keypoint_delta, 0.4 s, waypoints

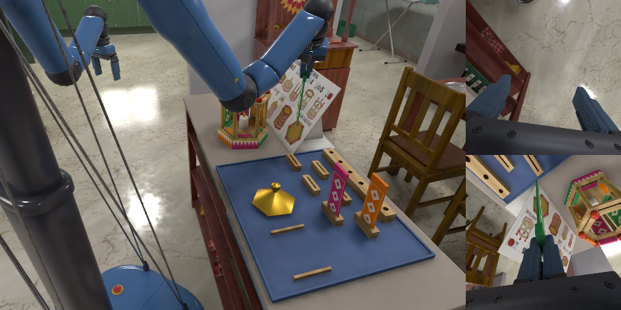R 245 368 1000, 6 92 40, -99 1 14, 9. L -501 494 1259, 0 100 0, -87 0 49, 94. Base. Camera 1535, 2 57 82, 100 -3 0

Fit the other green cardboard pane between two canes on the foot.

R412443618510504485522503494 L500500500 B500500500
